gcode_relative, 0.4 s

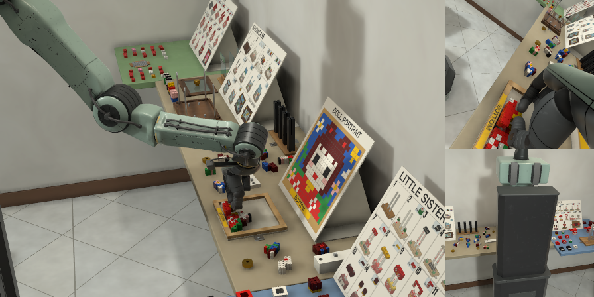R 585 -149 36, -3 -5 -100, -3 100 -5, 2, tips 22 39 129, 24 68 131, 8 54 76, -14 51 68. Base. Camera 364 -1698 940, 12 90 -43, 99 -15 -5

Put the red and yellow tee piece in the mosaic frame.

G91 G1 X1.5 Y-0.3 Z-5.9 A0.0 B0.0 C0.0 S0.0
